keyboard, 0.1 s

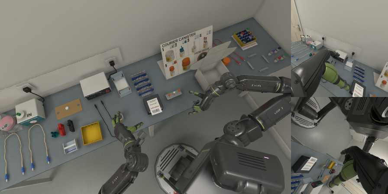R 208 838 301, -76 59 25, -5 34 -94, 72, tips 15 -12 123, 15 106 124, 6 44 75, -10 40 66, -21 39 60. L -108 739 188, 21 68 70, 92 10 -37, 96, tips 15 12 123, 23 -106 124, 6 -106 125, -10 -40 66, -21 -39 60. Base. Camera 1183, -4 93 38, 100 4 0

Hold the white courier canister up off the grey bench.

R> a10 r10 w1 k11 e8 j1
